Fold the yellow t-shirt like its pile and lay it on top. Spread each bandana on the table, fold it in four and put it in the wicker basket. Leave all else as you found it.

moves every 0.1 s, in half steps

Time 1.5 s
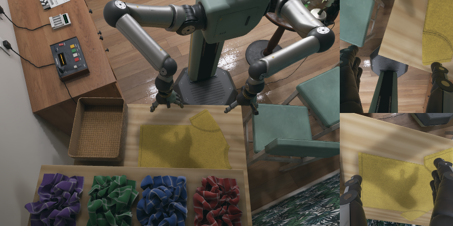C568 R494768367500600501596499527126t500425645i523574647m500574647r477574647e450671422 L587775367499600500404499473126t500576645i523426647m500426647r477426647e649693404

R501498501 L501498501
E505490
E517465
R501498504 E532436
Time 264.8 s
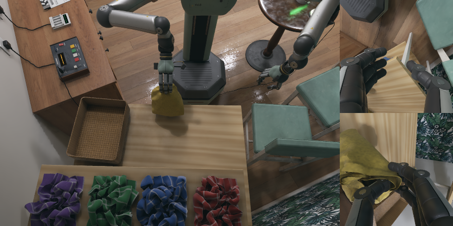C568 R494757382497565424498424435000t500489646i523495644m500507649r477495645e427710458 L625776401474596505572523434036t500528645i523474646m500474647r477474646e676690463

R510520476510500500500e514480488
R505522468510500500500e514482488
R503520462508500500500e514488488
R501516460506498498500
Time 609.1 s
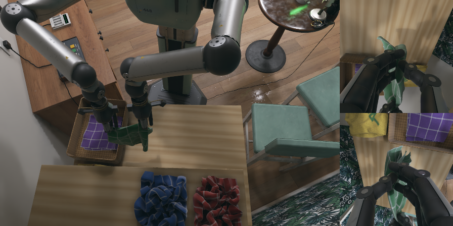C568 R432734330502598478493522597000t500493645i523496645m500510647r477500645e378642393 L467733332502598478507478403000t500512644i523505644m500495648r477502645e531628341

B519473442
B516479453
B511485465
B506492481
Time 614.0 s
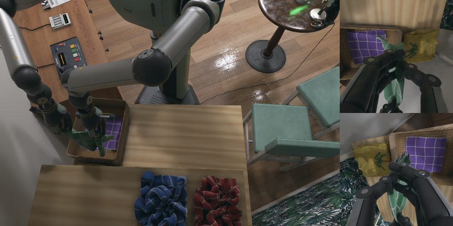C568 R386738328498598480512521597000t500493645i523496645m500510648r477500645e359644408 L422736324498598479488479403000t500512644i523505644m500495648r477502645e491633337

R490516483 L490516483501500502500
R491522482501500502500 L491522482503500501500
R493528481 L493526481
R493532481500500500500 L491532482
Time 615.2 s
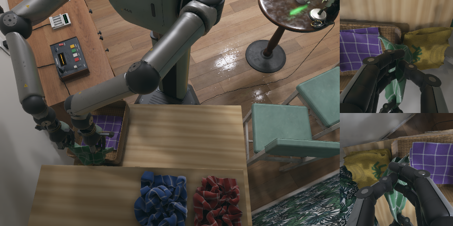C568 R381762319498598483512517598000t500493645i523496645m500510648r477500645e367658398 L417760315498598482488482402000t500512644i523505644m500495648r477502645e482651340

R502538504 L504540505
R502538504 L504538505
R503538505 L503538505
R503532507 L503534507
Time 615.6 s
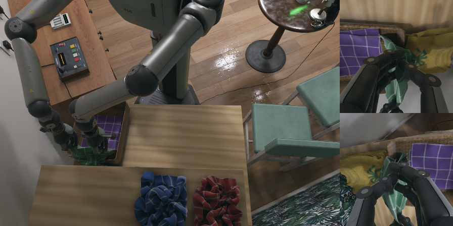C568 R381771320498598483512517598000t500493645i523496645m500510648r477500645e369663397 L417769316498598482489482402000t500512644i523505644m500495648r477502645e481657341

R504526514498500501500 L503528512
R507522523496500500500 L506522522498500501500e501530502
R507518534496500500500e482504517 L507520534496500502500e506528499
R506518541 L508518540496500502500e508526498
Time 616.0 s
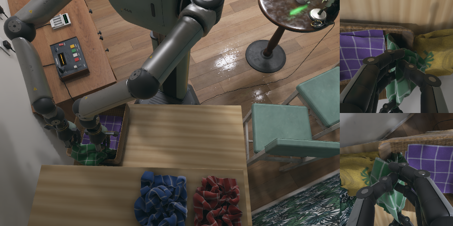C568 R382776326498598481512520597000t500493645i523496645m500510648r477500645e366665401 L417775321497598481489480403000t500512644i523505644m500495648r477502645e481662341

R506516541496500500500 L509518542496502500500e507528501
R508518540 L507518539
R506520537498500501500 L506518537498500501500
R505520535498500501500 L505518535498500501500
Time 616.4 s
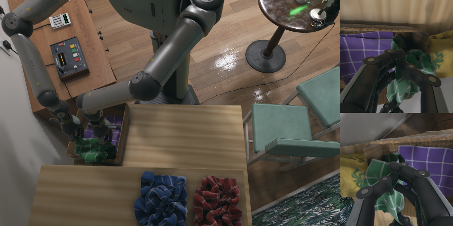C568 R383781334497598478511522597000t500493645i523496645m500510648r477500645e361667406 L418779329497598479488478403000t500512644i523505644m500495648r477502645e482667341

R507518534497500499500 L507520534498500501500
R506518537497500499500 L508518536496500502500
R506518537498500501500 L506516537
R505518535496500502500 L506518537497500499500
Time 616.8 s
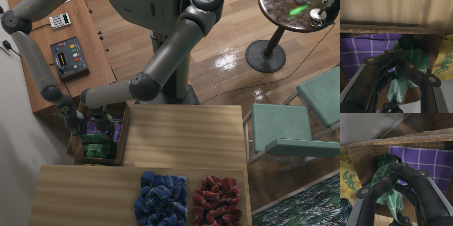C568 R384785341497597476511524596000t500493645i523496645m500510648r477500645e358669412 L419784337497597477488476404000t500512644i523505644m500495648r477502645e481670343

R507518534 L507520534497500499500
R506520532497500499500 L506520532496500502500
R506522532497500499500 L507522534
R506522531 L506522532498500501500e495528513
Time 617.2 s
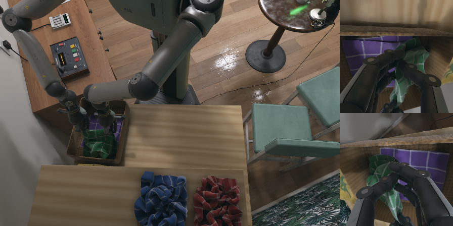C568 R385790349497597475512526596000t500493645i523496645m500510648r477500645e355672417 L420789344497597475488474404000t500512644i523505644m500495648r477502645e480674345

R506524531498500501500 L506524531497500499500e498534514
R505526529496500502500 L505526529497500499500e499536516
R507526528 L506526526496500502500
R506524526497500499500 L506526526e501532515
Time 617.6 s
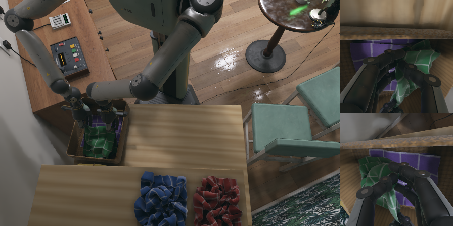C568 R386796354497596473511527596000t500493645i523496645m500510648r477500645e354675420 L421794349497596473489473405000t500512644i523505644m500495648r477502645e479681348

R504524522 L505524524498500501500e503538516
R504522522498500501500 L506522522498500501500
R505520520496500502500 L506520522498500501500
R504518518 L506518522498500501500
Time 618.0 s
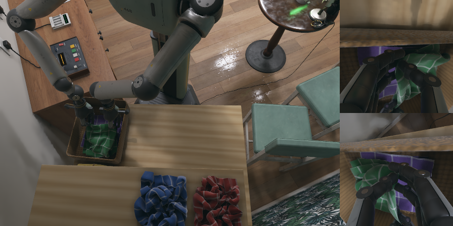C568 R386802359496596471511529595000t500493645i523496645m500510648r477500645e353678423 L422800355496596471489471405000t500512644i523505644m500495648r477502645e480687351

R505516520 L505514520498500501500
R504512518498500501500 L503512516498500501500
R505510515 L503512516498500501500e499518512
R504508514 L504508514e504522509
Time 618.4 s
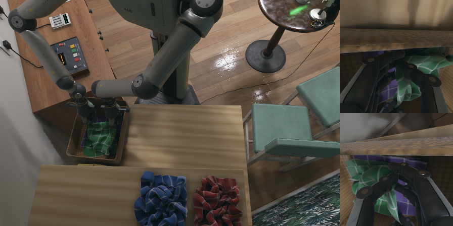C568 R386804362496595470511530595000t500493645i523496645m500510648r477500645e353680425 L422803358496595470489470405000t500512644i523505644m500495648r477502645e479691354

R503506512498500501500 L505506511498500501500e504520509
R502504510 L504506509
R503504507 L503504507
L503500505
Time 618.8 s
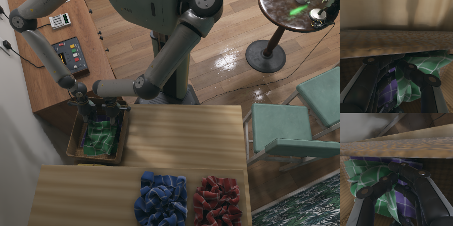C568 R387806364496595470511531595000t500493645i523496645m500510648r477500645e353681426 L422804360496595469489469406000t500512644i523505644m500495648r477502645e480693355

hold
R503498501
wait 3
R501498502
L500498500
R501498502
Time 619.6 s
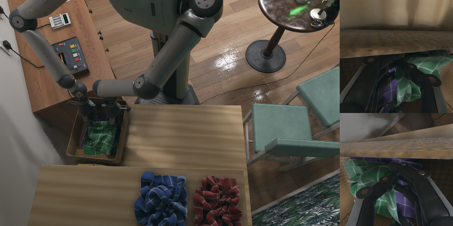C568 R387806364496595470511531595000t500493645i523496645m500510648r477500645e353681426 L422804360496595469489469406000t500512644i523505644m500495648r477502645e480693355

hold
hold
hold
R503492496 L504494498
R504486494502500499500 L504488494
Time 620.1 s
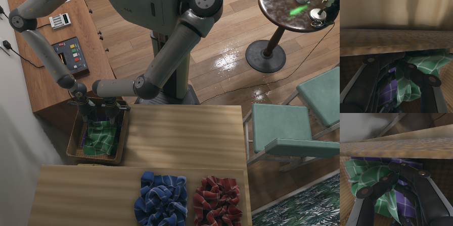C568 R387805364496595470511531595000t500493645i523496645m500510648r477500645e353681426 L422804360496595469489469406000t500512644i523505644m500495648r477502645e480693355

R504480489 L504480489502500499500
R502476486502500499500 L504476485504500498500
R503470483504500500500 L504470480504500500500
R504466480506500499500 L504466480504500500500
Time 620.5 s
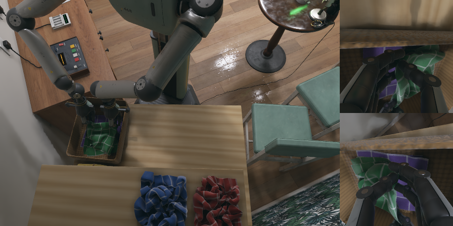C568 R387801361497596472511529595000t500493645i523496645m500510648r477500645e353679424 L422799357496596472489471405000t500512644i523505644m500495648r477502645e482690351

R503462474506500499500 L503462474504500500500
R502458471504500500500e508474470 L502460471506500499500
R501458469505500502500e510474469 L503460468505500497500
R500458467506500499500e511478471 L501460469506500499500
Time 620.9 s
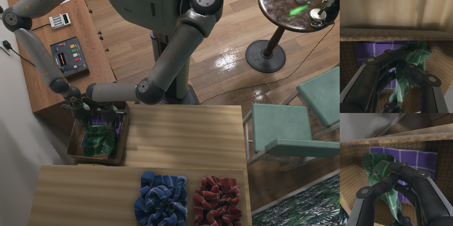C568 R387791354497597476511524596000t500493645i523496645m500510648r477500645e354673419 L422790349497597476488476404000t500512644i523505644m500495648r477502645e484684346

R498460468506500499500 L500460467506500499500
R497460466504500500500 L497462466
R497460466504500500500 L496460464504500500500
R498462468506500499500 L497460466506500499500
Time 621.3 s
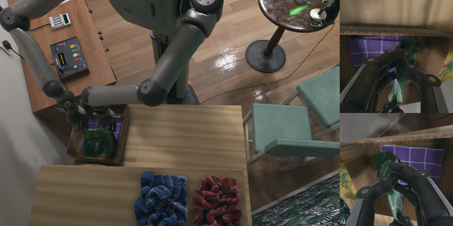C568 R386783346498598480511520597000t500493645i523496645m500510648r477500645e356669414 L421781341497598480488480403000t500512644i523505644m500495648r477502645e487679341

R497458466507500501500 L500460467506500499500
R498458468507500501500 L498460468
R499458470504500500500 L498460468504500500500
R499458470504500500500 L499458470506500499500
